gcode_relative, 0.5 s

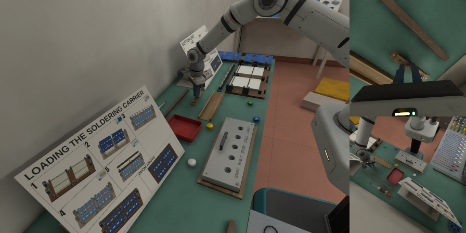R 665 -244 830, 0 0 -100, 60 -80 0, 18. Base. Camera 451 613 1370, 30 -73 -61, -94 -33 -6

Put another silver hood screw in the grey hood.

G91 G1 X-0.5 Y0.0 Z-0.3 A0.0 B0.0 C0.0 S0.3
